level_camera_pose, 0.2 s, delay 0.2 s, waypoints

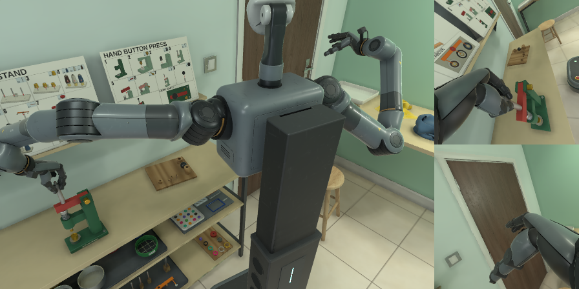R 473 310 1236, -76 42 49, 40 -29 87, 96, tips 17 -13 122, 29 106 123, 6 107 125, -18 107 121. L -559 655 743, 0 100 0, -34 0 -94, 6, tips 17 -35 124, 24 -55 124, 6 -61 124, -13 -40 66. Base. Camera 946, -1 54 84, 100 1 0
R618577559424542549540471587096t500500500i500500500m500500500r500500500 L360664436500600500466500406006t500500500i500500500m500500500r500500500 B500500500

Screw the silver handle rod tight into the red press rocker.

L360663436499600500476500403000t504468485i499512495m500516493r500500496
